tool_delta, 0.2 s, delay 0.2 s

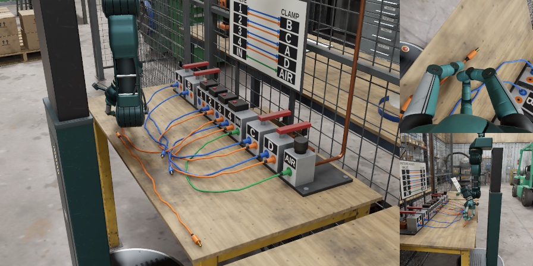R -330 737 1710, -8 84 53, 78 -27 56, 10, tips 0 -14 152, -10 -6 133, -13 7 152. Base. Camera 1605, -1 44 90, 100 2 0

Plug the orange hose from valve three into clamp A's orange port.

R505504519502501499501i501501501m499500500 B500500500
